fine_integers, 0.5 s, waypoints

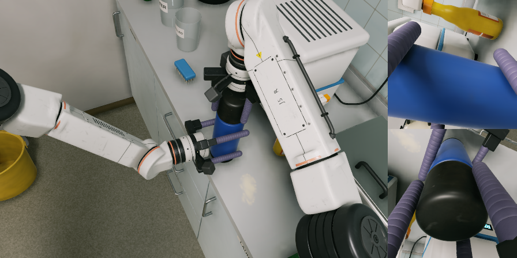R 726 -47 220, 0 0 -100, -38 92 0, 71. L 730 -75 106, 64 -77 0, -39 -32 -86, 103. Camera 231 -100 833, 54 16 -83, 35 -94 5
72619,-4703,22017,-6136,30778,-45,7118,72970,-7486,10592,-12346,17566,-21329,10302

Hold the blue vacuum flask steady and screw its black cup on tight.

72642,-4710,21821,4046,31142,41,6003,73008,-7458,10639,-12241,17547,-21309,8900
